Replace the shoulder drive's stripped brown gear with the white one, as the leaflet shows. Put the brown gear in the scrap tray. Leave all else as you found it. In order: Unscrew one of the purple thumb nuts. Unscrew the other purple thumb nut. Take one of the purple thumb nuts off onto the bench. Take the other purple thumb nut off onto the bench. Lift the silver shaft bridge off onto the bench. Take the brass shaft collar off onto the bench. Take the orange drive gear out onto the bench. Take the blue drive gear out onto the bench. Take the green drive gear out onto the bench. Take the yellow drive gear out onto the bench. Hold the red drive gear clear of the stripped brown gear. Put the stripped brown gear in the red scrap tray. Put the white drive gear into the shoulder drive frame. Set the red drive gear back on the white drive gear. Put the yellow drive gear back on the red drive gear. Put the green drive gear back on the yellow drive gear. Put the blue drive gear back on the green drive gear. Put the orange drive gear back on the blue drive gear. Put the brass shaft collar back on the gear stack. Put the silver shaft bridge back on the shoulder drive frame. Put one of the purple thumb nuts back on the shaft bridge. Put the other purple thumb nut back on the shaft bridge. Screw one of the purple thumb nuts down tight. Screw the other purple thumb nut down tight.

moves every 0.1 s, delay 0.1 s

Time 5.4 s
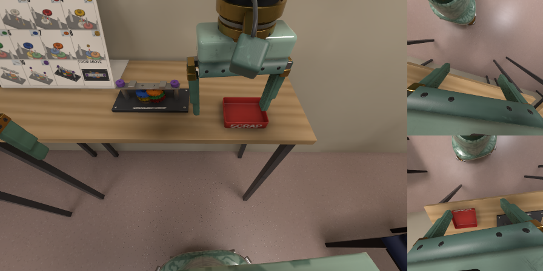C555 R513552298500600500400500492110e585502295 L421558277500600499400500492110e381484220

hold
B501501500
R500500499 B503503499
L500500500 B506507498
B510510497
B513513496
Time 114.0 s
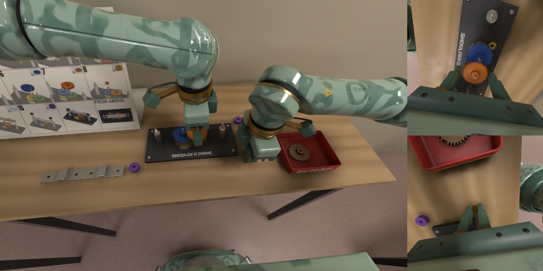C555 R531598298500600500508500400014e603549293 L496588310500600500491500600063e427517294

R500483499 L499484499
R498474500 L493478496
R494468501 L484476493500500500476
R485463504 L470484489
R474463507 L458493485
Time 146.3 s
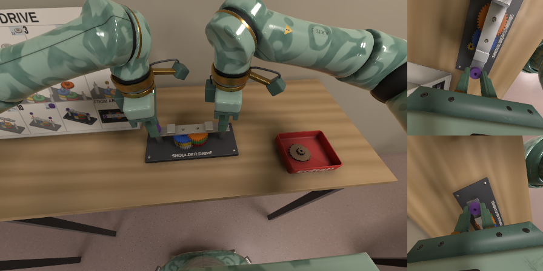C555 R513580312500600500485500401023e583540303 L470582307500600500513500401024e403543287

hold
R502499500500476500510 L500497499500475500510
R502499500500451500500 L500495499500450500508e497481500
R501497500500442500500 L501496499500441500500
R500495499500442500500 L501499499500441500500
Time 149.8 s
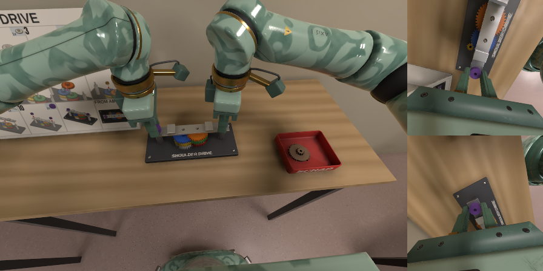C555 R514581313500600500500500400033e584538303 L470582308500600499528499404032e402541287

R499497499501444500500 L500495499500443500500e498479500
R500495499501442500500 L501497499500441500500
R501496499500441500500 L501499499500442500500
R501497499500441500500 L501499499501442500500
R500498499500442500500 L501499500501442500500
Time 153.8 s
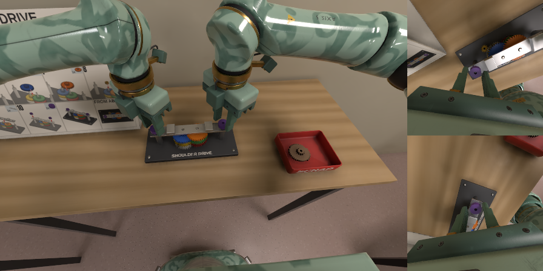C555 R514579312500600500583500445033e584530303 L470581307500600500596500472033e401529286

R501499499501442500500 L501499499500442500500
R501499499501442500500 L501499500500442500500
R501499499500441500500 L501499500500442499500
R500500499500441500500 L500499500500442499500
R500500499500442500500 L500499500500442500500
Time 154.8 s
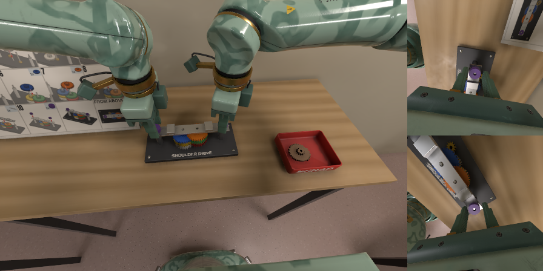C555 R514581312500600500519500598033e584519301 L471582308500600500489500599033e405509284

R500499499500523500500 L500499499500523500500
R500499500500548500500 L499500499500547500500
R500499500500557500500 L499500499500557500500
R500499501500559500500 L499500499500559501500
R500499501500560500500 L499500499500560501500
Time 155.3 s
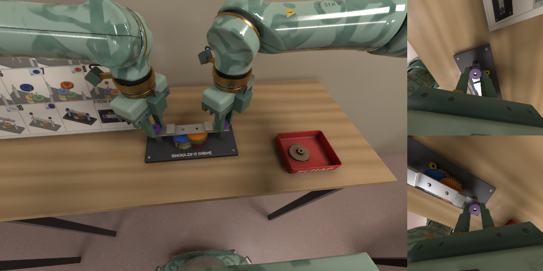C555 R514581312500600500583500556023e585523302 L471582307500600500564500577025e402518285

R500499501501560500500 L499500499500559501500
R500499502501560500500e499516502 L499500499500559501500
R500499502500560500500 L499500500500559501500
R500499502500559500500 L499500500501558501500
R501499502500560499500 L499500500501558500500
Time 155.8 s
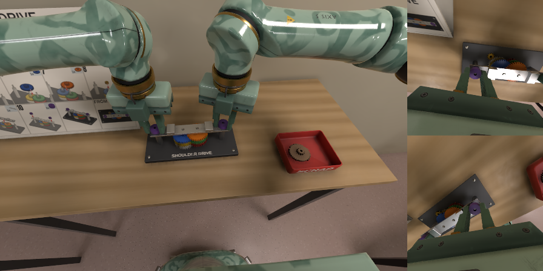C555 R513581312500600500580500440023e585531303 L471582307500600500594500465025e401529286

R501499502500560499500 L499500500500558501500
R501499502500560499490 L499500500500559501500
R502499502500560499500 L499500500500559501500
R502499502500555499500 L499500500500554501500
R502499501500535500500 L499500500501534500500
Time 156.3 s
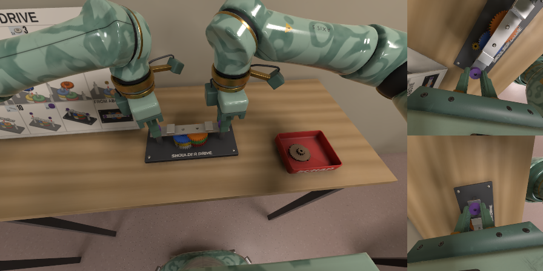C555 R513581312500600500489500401023e584538303 L470582307500600500517499401025e402540287

R502499501
R502499501500503499500
hold
hold
hold
R502499501500476500510 L500497499500475501510
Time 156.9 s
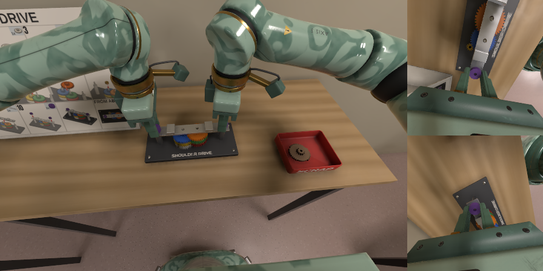C555 R513581312500600500484500401023e584539303 L470582308501600500512500401025e402541287

R502498501501451500500 L500494499500450501508
R501496500501442500500 L500494499500441500500
R500494498501441499500 L500497498500441499500
R500495499500441499500 L501499499500441500500
R500498499500442500500 L501499500500442500500
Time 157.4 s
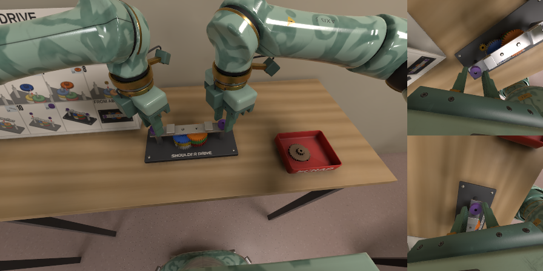C555 R514579312500600500577500436033e584530303 L470581307500600500592500461033e401528286

R501499499500442501500 L501499500500442500500
R501499499500442500500 L501499499500442500500
R501499499500441500500 L501499499500441500500
R500499499500442500500 L501499499500442499500
R500499500500442500500 L500499500500442499500
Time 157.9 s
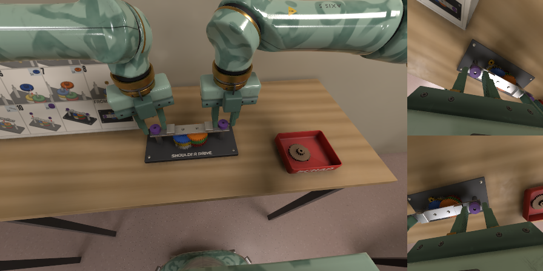C555 R514579312500600500595500531033e585523302 L471581307500600500582500557033e402517285

R500500500500441500500 L500499500500441500500
R501502500500441501500 L500502500500441500500
R501504499500445501500 L501505500500446500500
R501504499500467500500 L500503500500467500500
R500501500500493500482 L500500500500493500482
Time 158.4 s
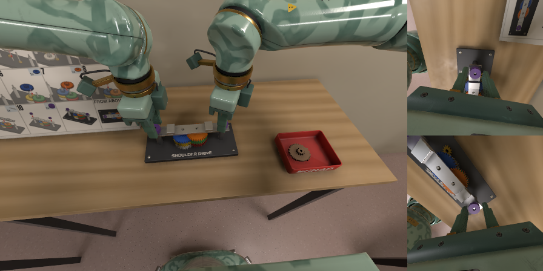C555 R514580312500600500521500598033e584519301 L471582308500600500492500600033e405508283

R499499499500523500500 L500500499500523500500
R500499500501547500500 L500500499500547500500
R500499501501558500500 L500500499500558500500
R500499501500560500500 L500500499500559500500
R500499501500560500500 L500500499500559500500
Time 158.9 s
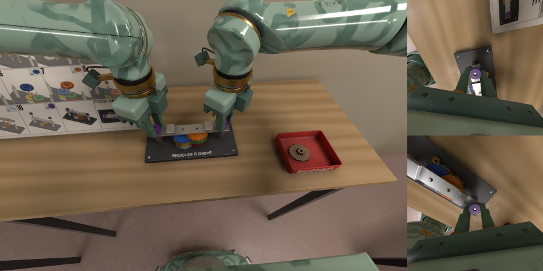C555 R514581312500600500577500564023e585523302 L471582307500600500555500583025e403517285

R500499502501559500500 L499500499500559500500
R500499502501559500500 L499500499501558501500
R500499502500560500500e500514501 L499500499501558501500
R501499502500560499500 L499500499500558500500
R501499503500560499500 L499500499500559501500
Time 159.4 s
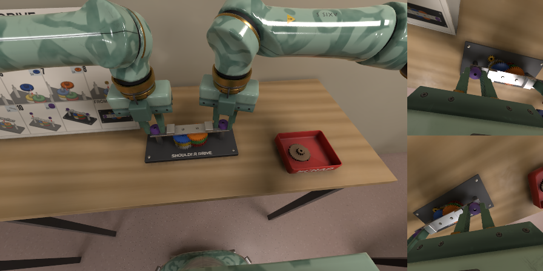C555 R513581312499600500591500460023e585530303 L471582307500600500599500487025e401528286

R501499503500560499500 L499500499500559501500
R502499502500560499500 L499500499500559501500
R502499502500560499500 L499500500500558501500
R502499502500555499500 L499500500500554501500
R502499502500535499500 L499500499500534501500
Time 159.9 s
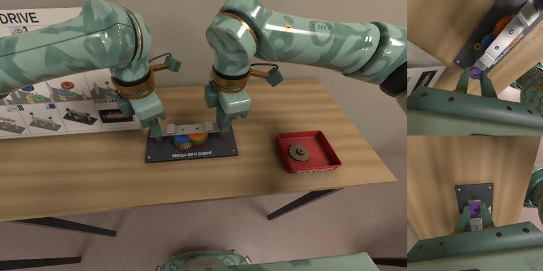C555 R513581312500600500495500400023e584538303 L471582308501600500523499403025e402539287

R502498501500510500510 L499500499500508501510
R502496501500481500500 L499497499500480501508
R502495500500459499500 L500494499501459500500
R500496499500450499500e500488500 L500494499501450500500
R500497498500449500500 L500497499500448500500
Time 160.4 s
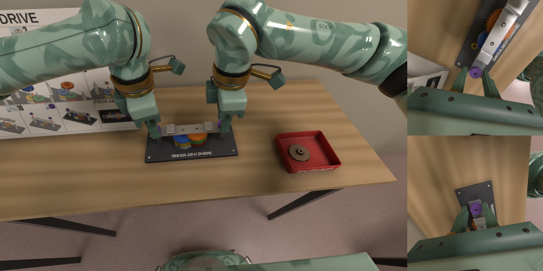C555 R514580313500600500535500406033e584534303 L470581307500600500560500420035e401534287

R500498499500449500500 L501499499500448499500
R501499499500449500500 L501499499500449499500
R500499499500449500500 L501499499500449500500
R500499499500449500500 L501499500500449500500
R501499500500449501500 L501499500500449499500
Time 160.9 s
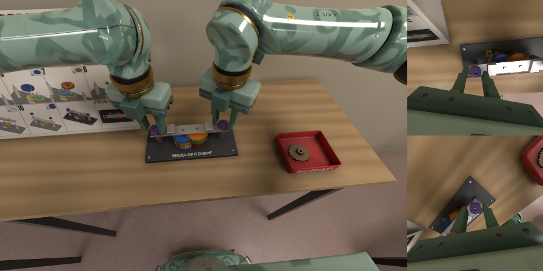C555 R514580313500600500594500467033e584528303 L471581307500600500600500496033e401523286

R501499500500449501500 L501499499500449499500
R500500499501449500500 L500500499500449500500
R500501499501452500500 L500501500500452500500
R500500499500470500500 L500501500500470500500
R501500499500490500500
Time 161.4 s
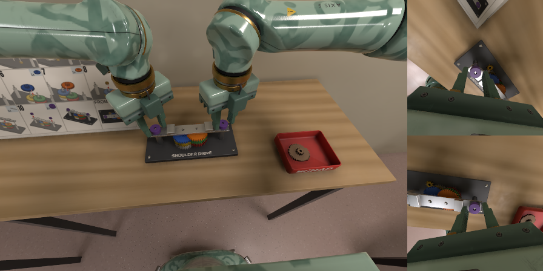C555 R514580313500600500582500557033e585523302 L471582308500600500562500579033e403515285

hold
hold
R500499500500520500482 L500499499500520500482
R499499500500540500500 L500499499500540500500
R499500500500547500500 L500500499500547500500
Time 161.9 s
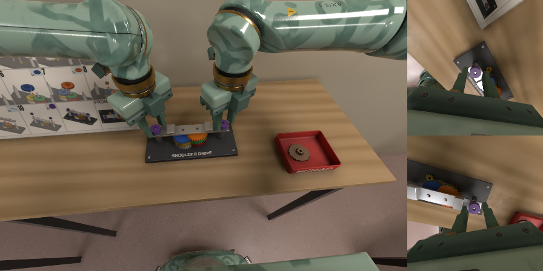C555 R514580312500600500595500532024e585524302 L471582308500600500581500558024e402518285

R501500500500548500500 L500500499500548500500
R501500501500549500500 L499500499500548500500
R501500501500549500500 L499500499500548501500
R500500501500548500500 L499500499500547501500
R501500501500546500500 L499500499500544500500
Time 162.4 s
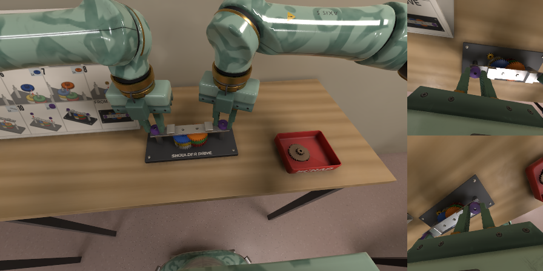C555 R514580312500600500585500447024e585530303 L471582308500600500596500472023e401527286

R500500501500530500500 L499500499500528500500
hold
R499500500500503500500 L500500499500503500500
hold
R499500500500503500500
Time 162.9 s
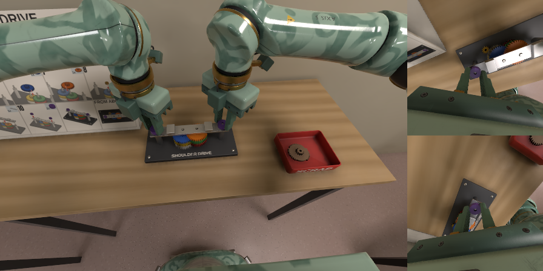C555 R514580313500600500568500427024e585531303 L470582308500600500587500450023e401530286

R499500500500514500500
R499500500501524500500
R499500500501518500500
R499500500500507500500
hold
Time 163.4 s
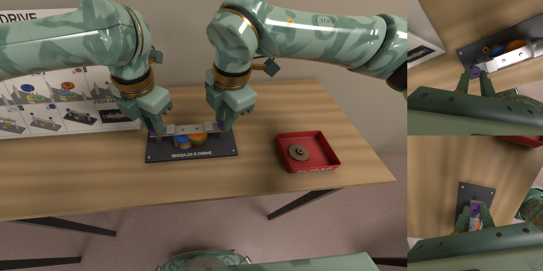C555 R514580313500600500548500412023e584533303 L470582308500600500586500450023e401530286

hold
R499499500500518500500
R499500500500536500500
R499500501501543500500
R499500501501542500500
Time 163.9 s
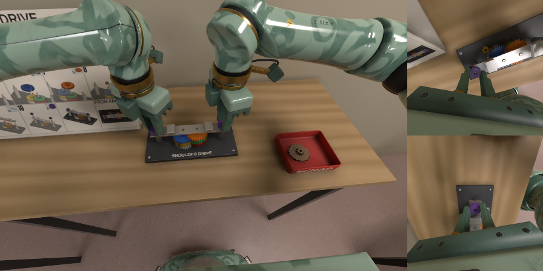C555 R514580312500600500516500401024e584536303 L470582308500600500586500450023e401530286

R499500501500527500500
R499499501500507500510
R500499501501483500508
R500499501501463500500
R500498499500455500500
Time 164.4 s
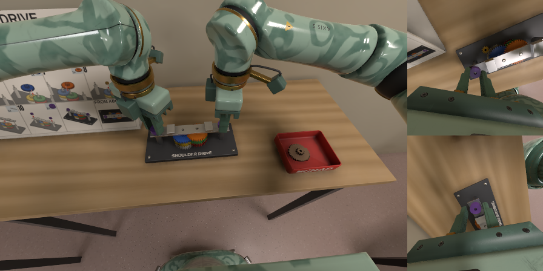C555 R514580313500600500504500400035e584535303 L471581307500600500586500449023e401530286

R500498499500453500500
R500499499500453500500
R500500499500456500500
R500501500500473501500
R500500500500492501482
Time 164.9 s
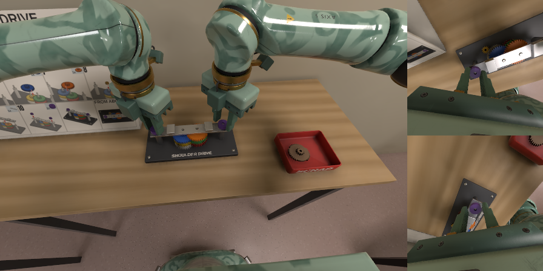C555 R514580313500600500577500437033e585530303 L471582308500600500586500449023e401530286

R500499499500509500500
R499499499500517500500
R499499500500514500500
hold
hold
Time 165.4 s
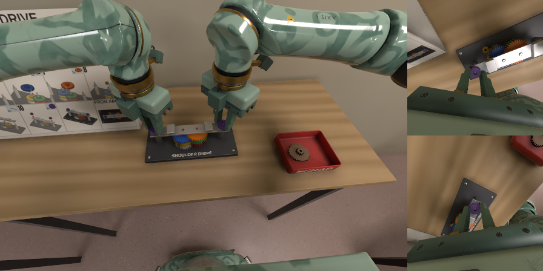C555 R514580313500600500569500428024e584531303 L470582308500600500586500449023e401530286

R500499500501502500510 L500500499500501500510
R500499500501502500508
hold
hold
R500499499 L500498500
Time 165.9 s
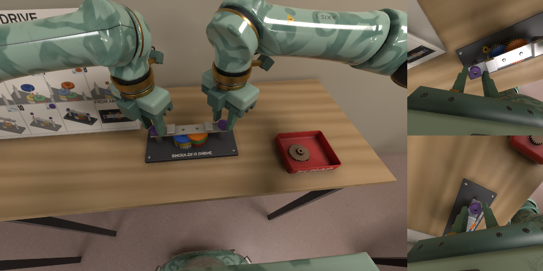C555 R514580313500600500568500426032e585531303 L470582307500600500586500449033e401530286

R500495499 L500495500
R500489499 L500489499
R502479497 L500480497
R505470494 L499472494
R512466484 L497468486
